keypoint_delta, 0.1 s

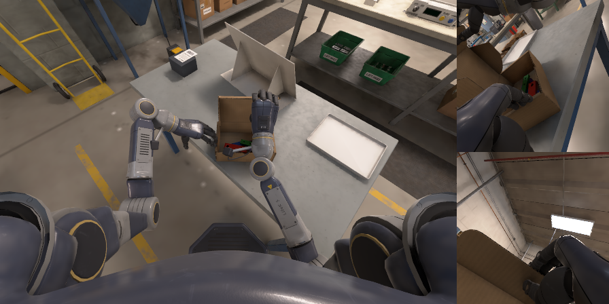R 90 395 429, 3 27 96, 0 -96 27, 0, tips 16 38 123, 21 51 124, 3 51 125, -13 51 122, -28 58 109. L -110 573 358, 17 98 2, -98 17 -4, 96, tips 15 12 123, 21 -104 125, 4 -106 124, -12 -106 121, -28 -105 102. Base. Head 0 60. Camera 1455, 0 87 50, 100 0 0

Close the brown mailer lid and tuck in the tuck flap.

R500523495499487505500487503t502523491i499488495m501490495r501493497l501499500 L503507501500495497484505496i500498499m501510503r500500500l500500500 B500500500
